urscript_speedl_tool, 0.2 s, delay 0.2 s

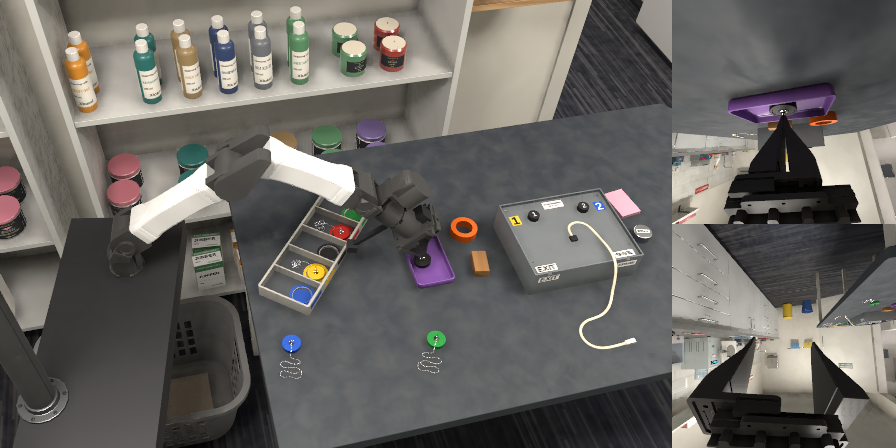R -156 1067 262, 85 52 9, -2 -14 99, 75. L 216 1218 969, 70 71 7, -9 0 100, 0. Camera 1254, 2 76 65, 100 -3 0

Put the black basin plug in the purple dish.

speedl(in_tool([0.000, 0.000, 0.000, 0.00, 0.00, 0.00]), a=5) # right
rq_move(0) # right
speedl(in_tool([-0.001, 0.000, 0.001, 0.00, 0.00, 0.00]), a=5) # left
rq_move(255) # left
